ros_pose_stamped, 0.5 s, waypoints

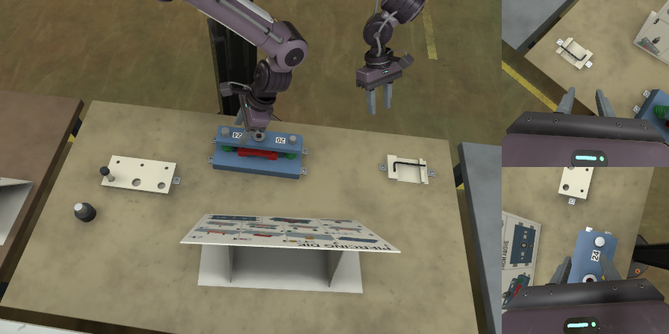R 401 -111 156, -4 -37 -93, -99 12 0, 54. L 434 281 153, 50 7 -86, 15 -99 0, 40. Base. Camera 888 -227 902, -45 13 -89, 29 96 -1
right_pose: {position: {x: 0.4006, y: -0.1113, z: 0.1560}, orientation: {x: 0.653, y: -0.733, z: 0.125, w: 0.141}}
right_gripper: {position: 0.0539}
left_pose: {position: {x: 0.4342, y: 0.2807, z: 0.1533}, orientation: {x: -0.962, y: -0.074, z: -0.261, w: 0.018}}
left_gripper: {position: 0.0396}
base: {forward: 0.0000, left: 0.0000, turn_left: 0.000}

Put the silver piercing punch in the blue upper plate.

right_pose: {position: {x: 0.3730, y: -0.2959, z: 0.1636}, orientation: {x: 0.769, y: -0.605, z: 0.159, w: 0.128}}
left_pose: {position: {x: 0.4342, y: 0.2805, z: 0.1537}, orientation: {x: -0.962, y: -0.074, z: -0.261, w: 0.019}}
